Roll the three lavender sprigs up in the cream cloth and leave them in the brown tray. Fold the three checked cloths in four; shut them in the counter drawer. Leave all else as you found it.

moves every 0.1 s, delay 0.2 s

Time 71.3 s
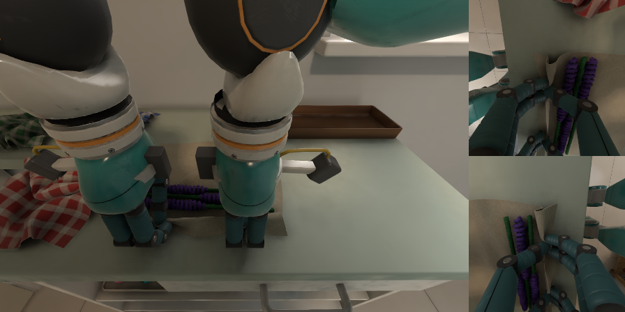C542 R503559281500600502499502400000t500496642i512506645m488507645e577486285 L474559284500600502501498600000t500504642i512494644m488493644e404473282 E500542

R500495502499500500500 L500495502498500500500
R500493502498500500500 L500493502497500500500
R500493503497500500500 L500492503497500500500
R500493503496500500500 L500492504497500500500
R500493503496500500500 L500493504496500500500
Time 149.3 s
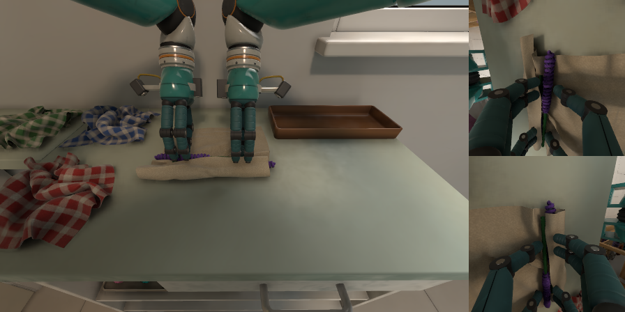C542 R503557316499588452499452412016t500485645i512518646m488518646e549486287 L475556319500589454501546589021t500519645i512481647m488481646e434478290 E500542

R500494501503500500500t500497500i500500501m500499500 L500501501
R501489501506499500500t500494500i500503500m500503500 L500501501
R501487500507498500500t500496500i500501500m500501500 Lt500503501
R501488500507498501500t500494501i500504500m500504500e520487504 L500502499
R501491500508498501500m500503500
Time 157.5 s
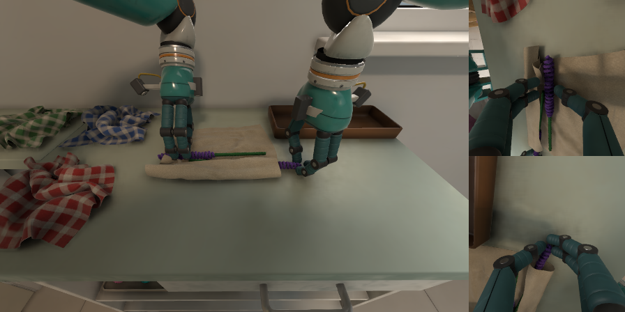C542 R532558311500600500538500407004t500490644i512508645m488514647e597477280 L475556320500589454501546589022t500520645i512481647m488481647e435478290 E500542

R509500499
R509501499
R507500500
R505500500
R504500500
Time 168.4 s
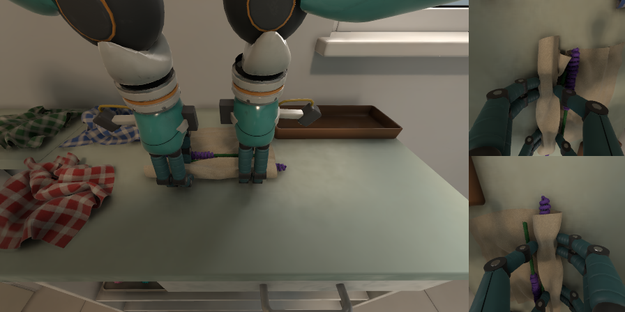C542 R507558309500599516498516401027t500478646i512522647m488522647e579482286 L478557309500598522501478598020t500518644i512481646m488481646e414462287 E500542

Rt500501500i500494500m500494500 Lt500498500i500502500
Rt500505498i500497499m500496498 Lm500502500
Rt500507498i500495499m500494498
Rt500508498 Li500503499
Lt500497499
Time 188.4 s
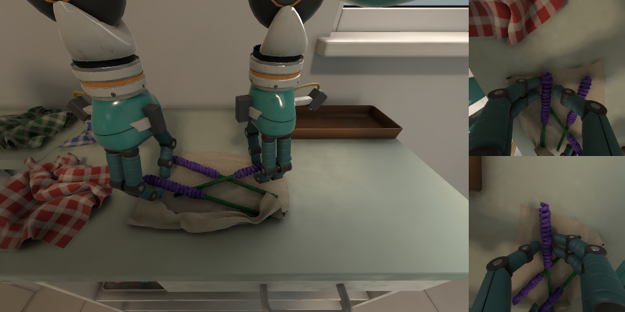C542 R512557306500600501531501405019t500482645i512518646m488517646e582480285 L469555300500600500529500596019t500518645i512482646m488482646e407459284 E500542

Rt500504499i500497499m500496499
hold
Lt500497499
hold
Ri500498500m500497499 Lm500502499
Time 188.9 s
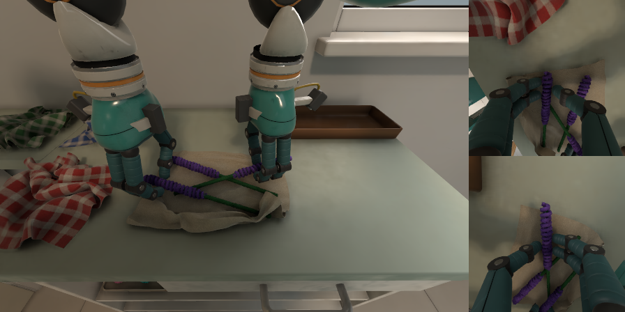C542 R512557306500600501531501405015t500483645i512516646m488516646e582480285 L469555300500600500529500596016t500517645i512484646m488484646e407459284 E500542

Li500502499
hold
hold
hold
L496499501i500501500
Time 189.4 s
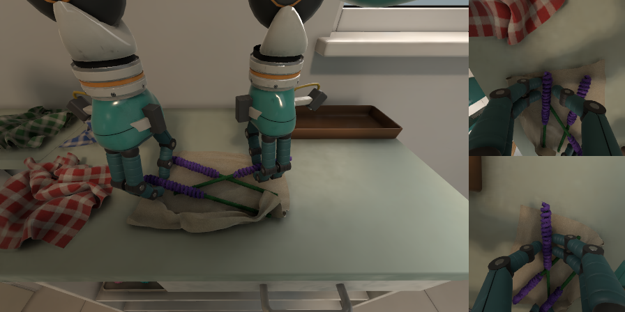C542 R512557306500600501531501405014t500484645i512515646m488515646e582480285 L469555300500600500529500596015t500516645i512484646m488484646e407459284 E500542

L492499502e496495498
Rt500503499e499496501 L489499503
Ri500498499 L487499504
L487498504
L488498503
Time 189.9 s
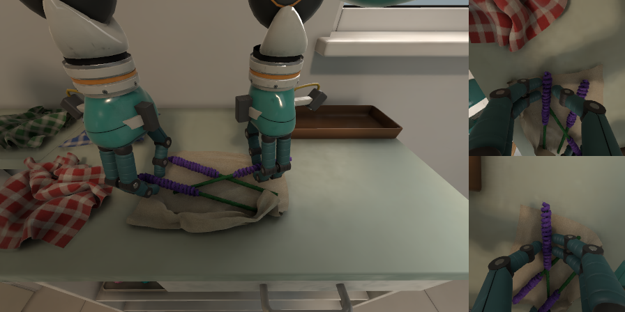C542 R512557306500600500531501405014t500484645i512515646m488515646e582479286 L467554301500600500529500596015t500516644i512484646m488484646e406457283 E500542

L490496503
L491495503
Rm500498500 L492494502
L494494502
L497496501
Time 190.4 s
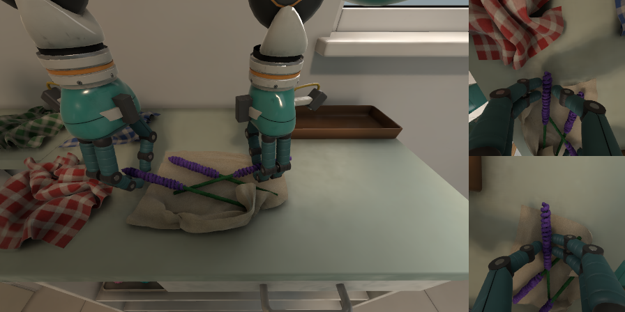C542 R512557306500600501531501405013t500484645i512515646m488514646e582479286 L460553303500600500529500596015t500516644i512484646m488484646e401456280 E500542

hold
L500500500
hold
hold
R503496501500501500500 L501494503500499500500
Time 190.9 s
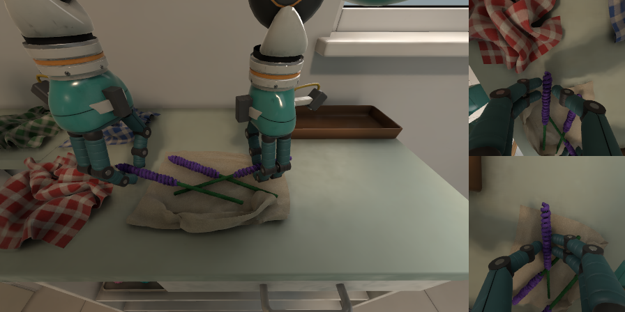C542 R512557306500600500531501405013t500484645i512515646m488514646e582479286 L459551303500600500529500596015t500516644i512484646m488484646e399455279 E500542

R507493502 L502488507500498500500
R511491502500502500500 L503486511501497500500
R514492502500503500500 L504489514500496500500
R519493503500504500500 L505493518500495500500
R525495503500504500500 L506498522501494500500
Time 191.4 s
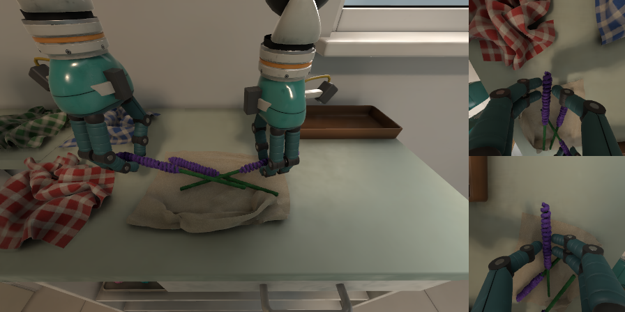C542 R515554307500600500529501404013t500484645i512514646m488514646e584477285 L460547307500600500525500597015t500516644i512484646m488484646e400453279 E500542

R532495503499505500500 L508500528501494500500m500502500
R537495503499506500500 L510501533501494500500t500498500
R542496503500506500500 L511501535502494500500
R544497503500506500500 L510501535502494500500m500502499
R543498503500506500500 L510501534502494500500t500497499i500502499e522506510
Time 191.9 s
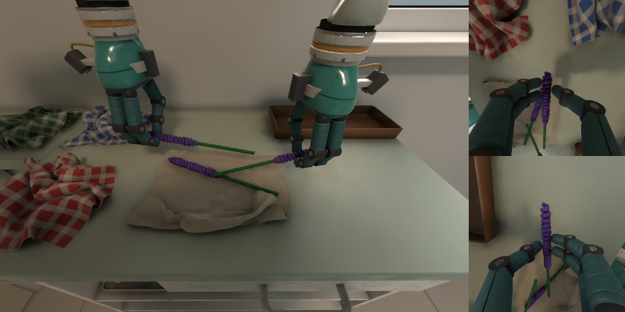C542 R532551308500600500520500402013t500484645i512514646m488514646e597474280 L464546321500600501515499599014t500516645i512484646m488484646e406455283 E500542

R542499503500506499500 L509501533502495500500m500503499e522506509
R541501502500507499500 L507504530502496500500e521509507
R540502503500507500500 L506506527502497500500i500502500
R540507503500506500500 L506510525502497500500
R539509503500506500500 L505514524501497500500
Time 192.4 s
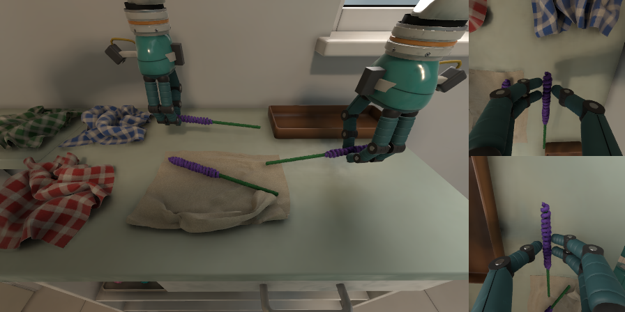C542 R555550310500600500508500400013t500484645i512514646m488514646e613470270 L469547339500600504505496600014t500516645i512485646m488485646e418459288 E500542

R533509502500505500500 L504514520501498500500
R525509502500503500500e509497491 L504513514
R516510501500502499500 L502512509
R510510501 L501512505
R506509501500500500500 L501508503
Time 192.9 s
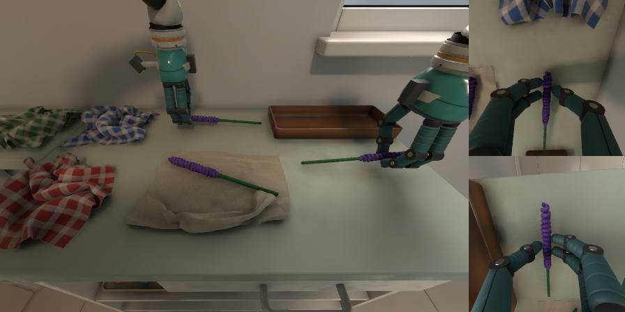C542 R572555311500600500499500400013t500484645i512514646m488514646e621469261 L471554349500600505502495600013t500516645i512485646m488485646e429468290 E500542

R504507500 L501507501
R501504500 L500504501
R500502500 L500502500
hold
hold
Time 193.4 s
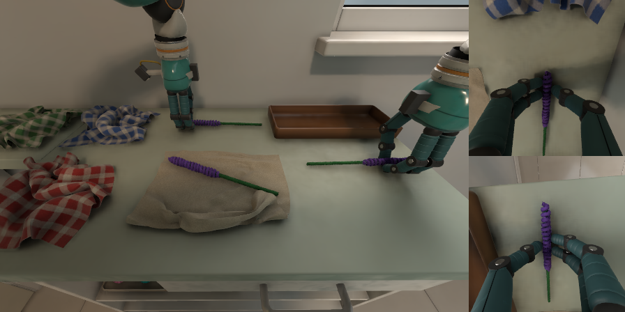C542 R574559311500600500499500400013t500484645i512514646m488514646e622471261 L471557350500600505502495600013t500516645i512485646m488485646e432471290 E500542

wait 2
Rt500502500 Li500501500m500501500
Rt500501500i500499500m500499500 Lt500499500
Rt500499500i500501500m500501500 Lt500501500i500499500m500499500
Rt500498500i500502500m500503500 Lt500502500i500498500m500498500
Rt500496500i500504500m500504500 Lt500504500i500496500m500496500
Rt500495500i500505500m500505500 Lt500505500i500495500m500495500
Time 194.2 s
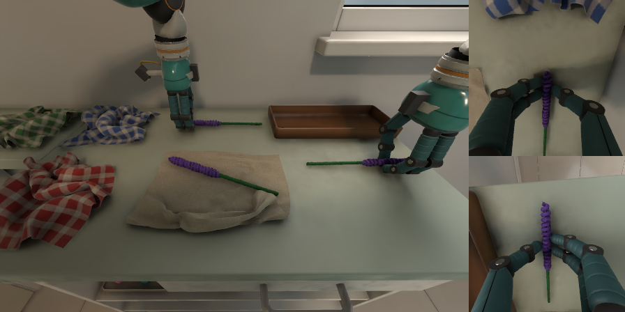C542 R574559311500600500499500400013t500484645i512515646m488514647e622471261 L471557350500600505502495600014t500516645i512485646m488485646e432471290 E500542

Rt500495500i500505500m500507500 Lt500506500i500494500m500494500
Rt500496500i500505501
hold
Rt500498500
R500499500 L500499500t500501500i500499500m500498500
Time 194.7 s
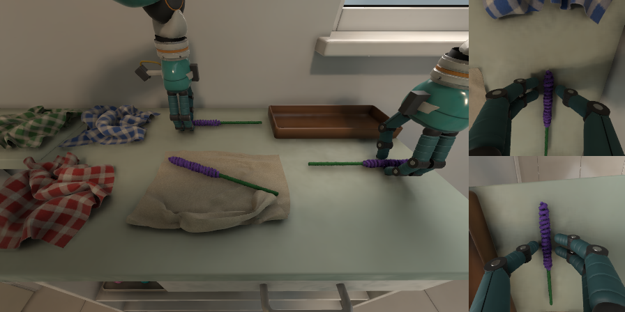C542 R574559311500600500499500400026t500478645i512521646m488521647e622471261 L471557350500600505502495600027t500523645i512479646m488479646e432471290 E500542

R500494500 L500494500i500499500
R499487499 L500487499t500501500i500499500
R498483499 L500483498i500499500
R496482498 L501484496
R492484497 L503489489499502500500
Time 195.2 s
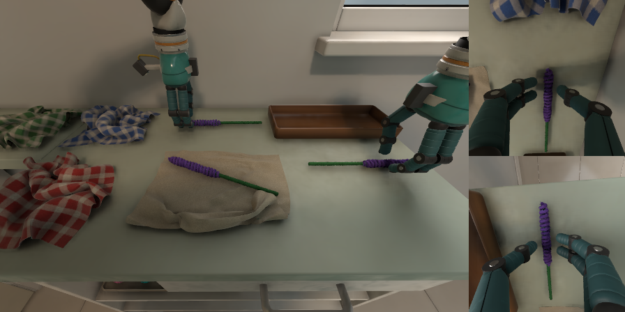C542 R574555311500600500499500400030t500476645i512522647m488523647e622469260 L471554350500600505502495600031t500524645i512477646m488476646e431469290 E500542

R487488496i500499500 L504494480499505500500
R480490493t500503499i500497499m500497499 L507496468498510500500
R474490491t500501500i500499500m500499500 L510496459498513500500
R468491489t500502500i500498500m500498500 L511498455497515500500
R463492488t500500501i500500501 L511499455497515500500
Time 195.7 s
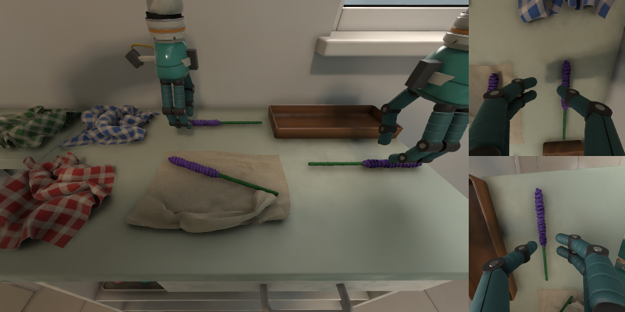C542 R567547308500600500499500400027t500477645i512521646m488522646e622466261 L474549339500600504513496599031t500525645i512476647m488476646e425463290 E500542

R459492487t500502500i500498500m500498500 L510499460498513500500
R457493486t500499500i500501500m500501500e479501519 L508499468498510500500
R458494486t500500501m500500501e477501520 L505503477498507500500
R459495487t500499500i500499500m500501500e476502519 L504508484499505500500
R460497487500500501500t500501500i500499500m500499500 L503514487499504500500
